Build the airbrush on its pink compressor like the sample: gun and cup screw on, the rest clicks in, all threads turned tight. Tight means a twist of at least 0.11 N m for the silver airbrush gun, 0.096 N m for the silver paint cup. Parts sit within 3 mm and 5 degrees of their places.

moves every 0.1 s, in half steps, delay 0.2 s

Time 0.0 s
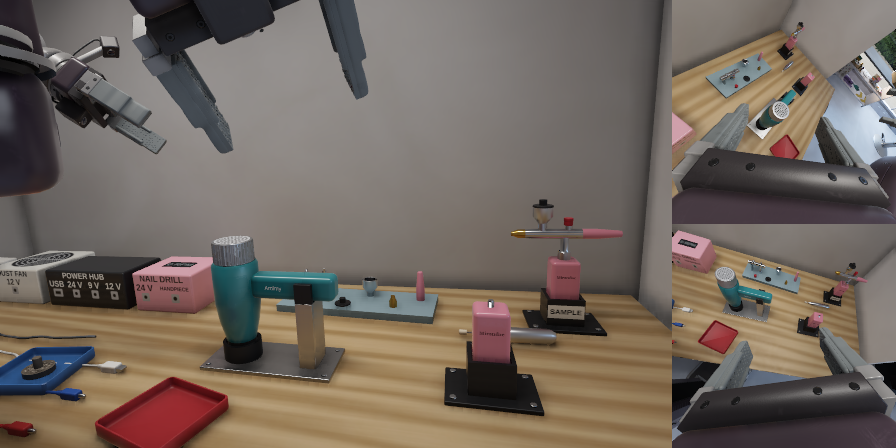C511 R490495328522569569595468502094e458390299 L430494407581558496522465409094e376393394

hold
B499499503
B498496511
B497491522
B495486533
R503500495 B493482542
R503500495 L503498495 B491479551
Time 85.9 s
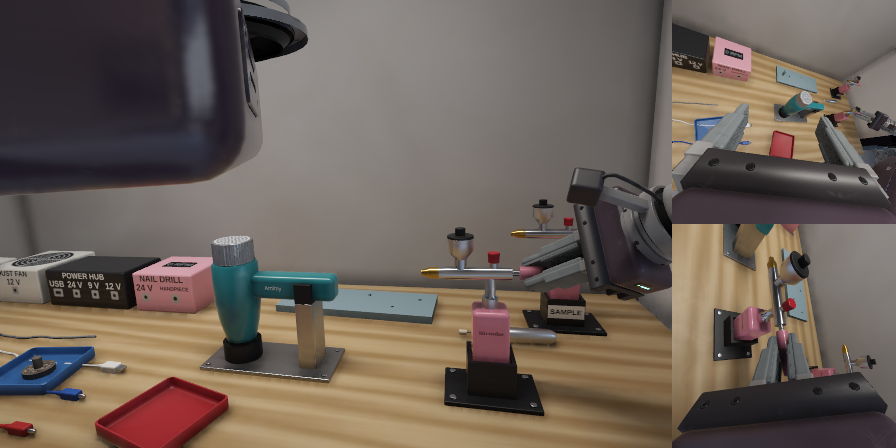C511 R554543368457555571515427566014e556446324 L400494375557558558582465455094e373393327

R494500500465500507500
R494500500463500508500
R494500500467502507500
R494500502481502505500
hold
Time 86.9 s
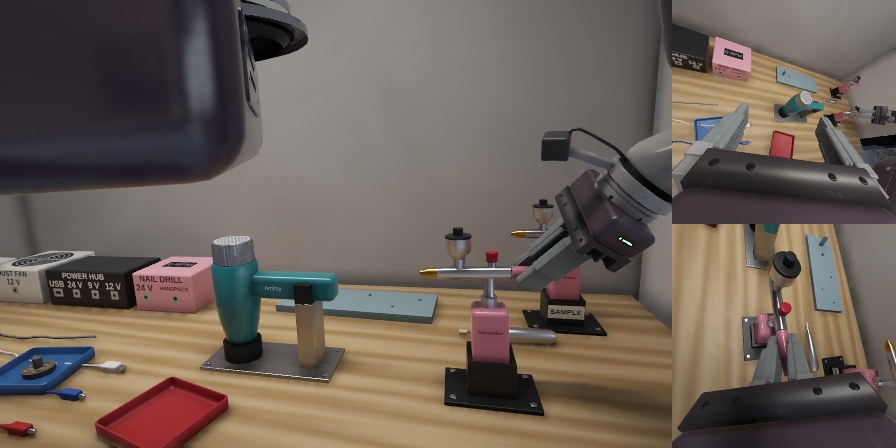C511 R552543368452573549521456587014e553437334 L400494375557558558582465455094e373393327

R473508509
R473508509499498502500
hold
hold
R488504503501500504500
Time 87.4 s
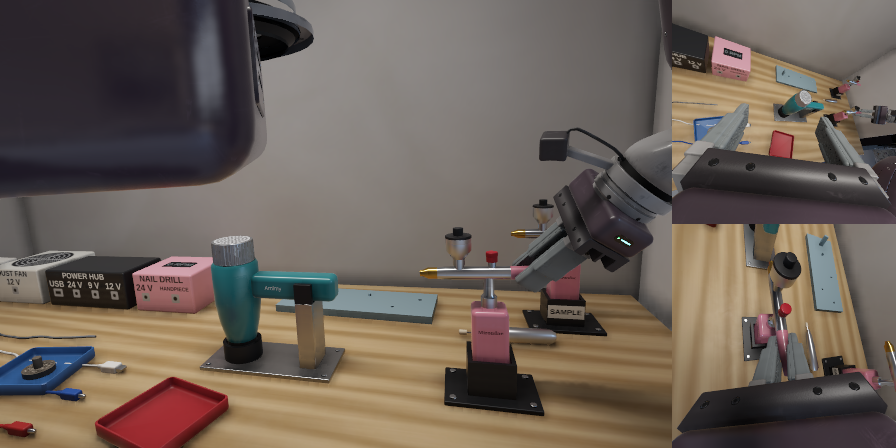C511 R551543368452573549521456587014e553436334 L400494375557558558582465455094e373393327

R499502498502500506500
R501502496499508504500
R500500494501518502500
R498500494501514502500
R497500497
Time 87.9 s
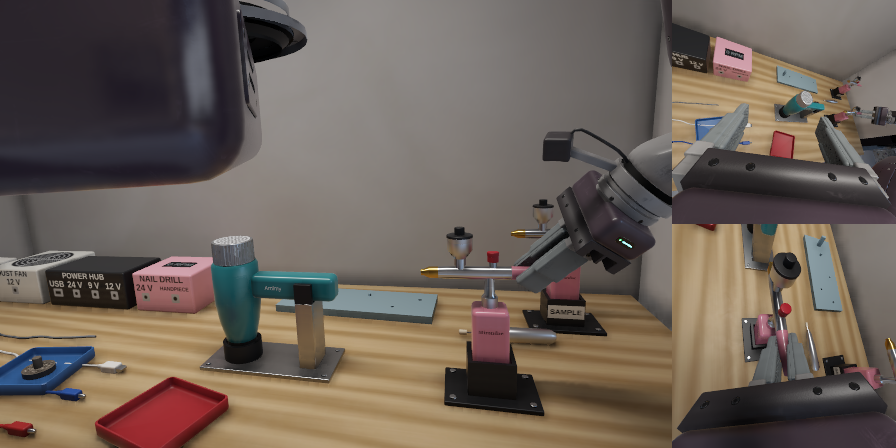C511 R552543368452572550525456586014e553438333 L399494375557558558582465455094e373393327

hold
hold
R498500499501504502519
hold
hold
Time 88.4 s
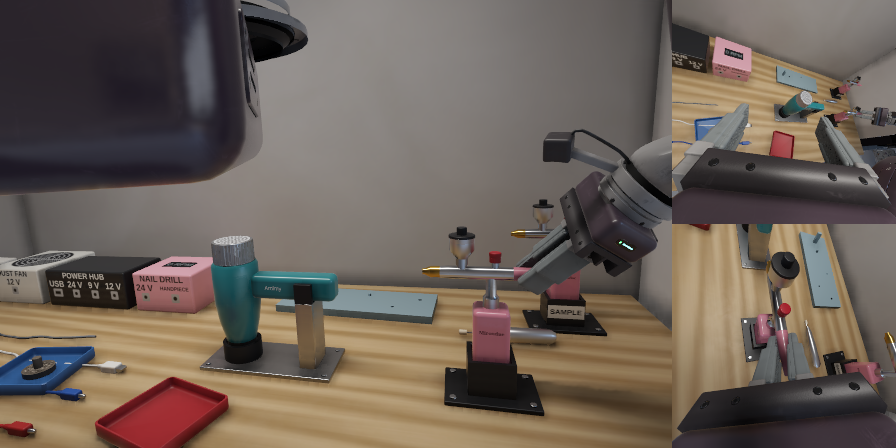C511 R552543367453572552527456586014e554437332 L400494375557559558582465455094e373393327

hold
R499494498500502500504
R509478487
R518462473506500498521
R506458467527496493500
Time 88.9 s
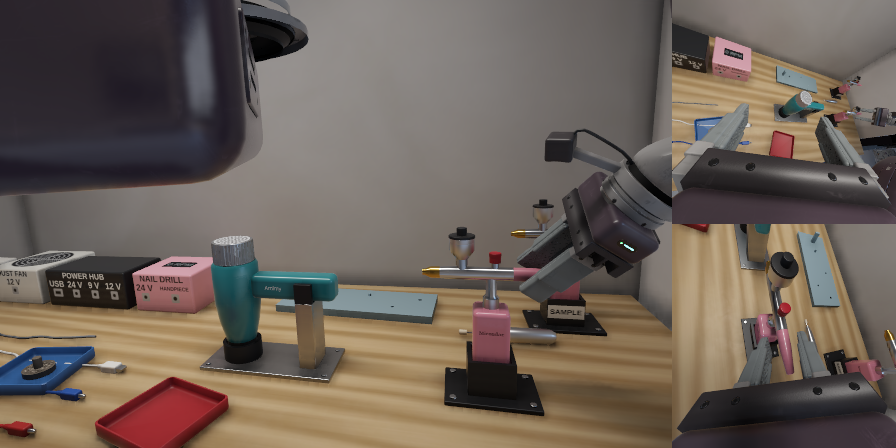C511 R552543366454571553529456585037e554438331 L400494375557559558582465455094e373393327

R486462469550490487512
R472476480554490486500
R469490492545492488500
R479498499525496493500
hold
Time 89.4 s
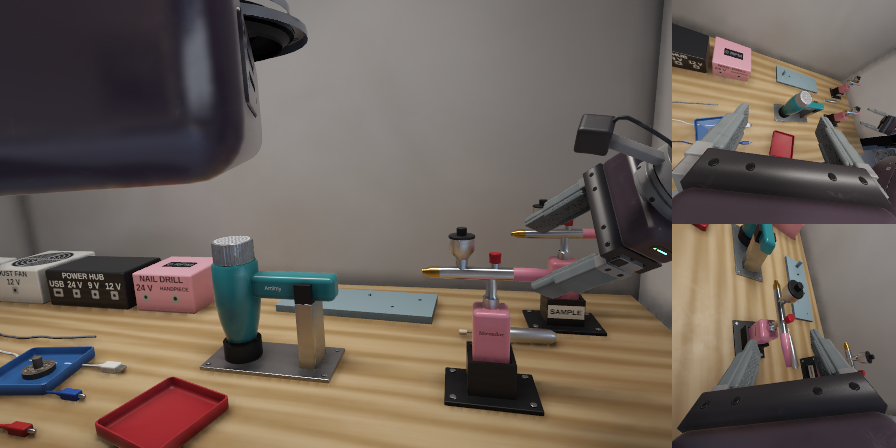C511 R550534359456553573518426564070e554438317 L400494375557558558582465455094e373393327

hold
hold
hold
hold
hold
hold
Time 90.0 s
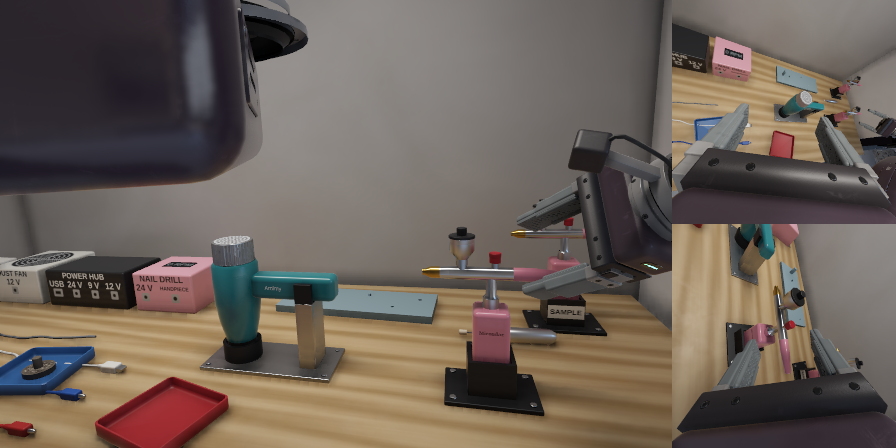C511 R549534359457550575517423562070e555439316 L400494375557558558582465455094e373393327

hold
hold
hold
hold
hold
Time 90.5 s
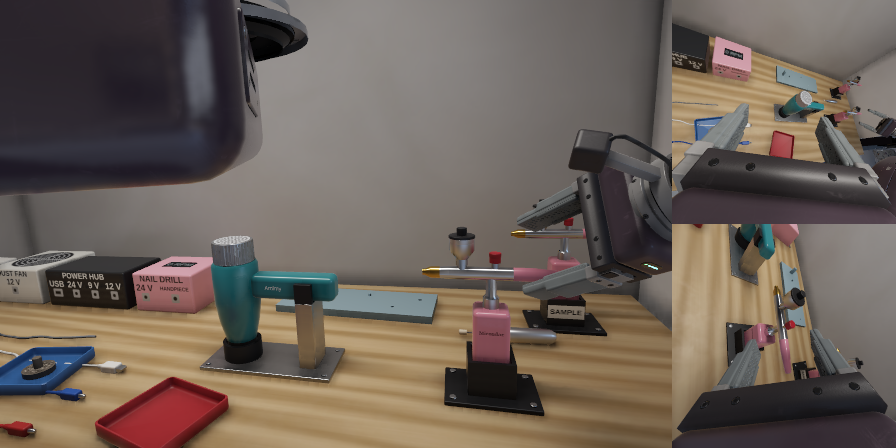C511 R549534359457550575517423562070e555439316 L400494375557558558582465455094e373393327

hold
hold
hold
hold
hold
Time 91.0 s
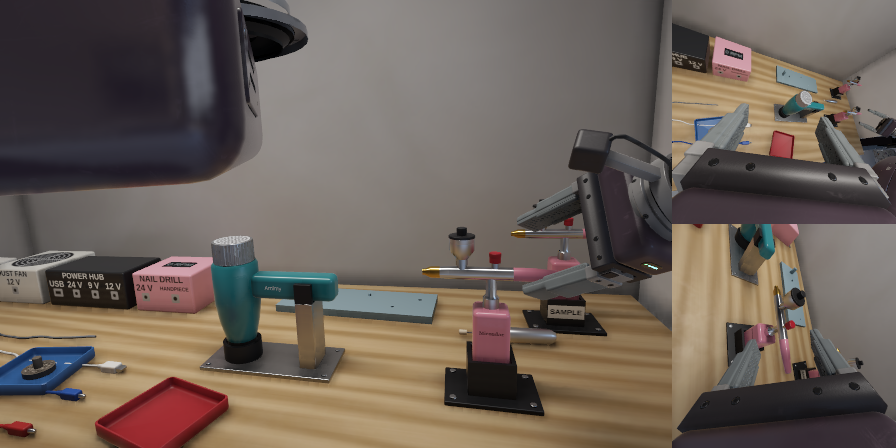C511 R549534359457550575517423562070e555439316 L400494375557558558582465455094e373393327

done
